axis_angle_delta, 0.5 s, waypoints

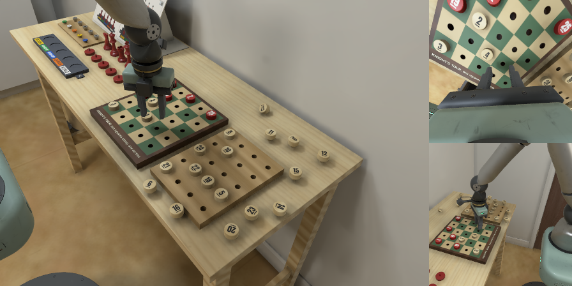R 475 30 71, 0 0 -100, 67 -74 0, 37. Camera 159 -577 588, 48 56 -68, 78 -63 4

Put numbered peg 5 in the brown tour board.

position: -0.5 -20.2 0.0; rotation: 0.00 0.01 -1.00 27.0
